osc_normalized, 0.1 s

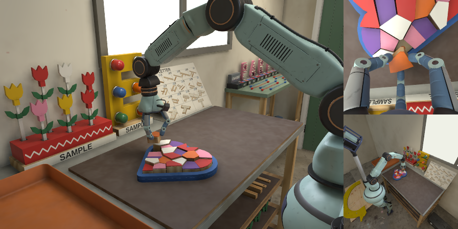R 581 23 104, -8 -2 -100, 63 77 -7, 39, tips 0 -28 146, 23 13 146, -24 14 146. Base. Camera -70 700 481, 61 -73 -31, -77 -64 -2

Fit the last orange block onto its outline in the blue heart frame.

[-0.018, 0.018, -0.015, 0.013, 0.012, 0.147, 0.67, 0.000, 0.000, 0.000, 0.000, 0.000, 0.000, 0.000, 0.000, 0.000, 0.000, 0.000, 0.000]
